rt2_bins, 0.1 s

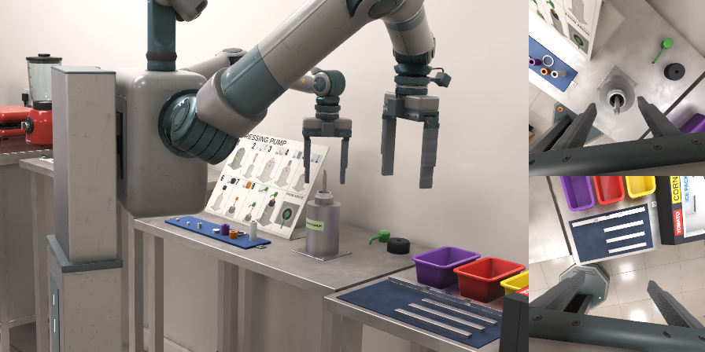R 479 -313 318, 0 0 -100, 0 -100 0, 128. L 567 201 208, 0 0 -100, 92 -38 0, 84. Base. Camera -384 -1582 602, 39 90 -19, 92 -39 3

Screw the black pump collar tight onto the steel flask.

0 128 128 128 128 128 128 0 128 128 135 128 128 128 87 128 128 128
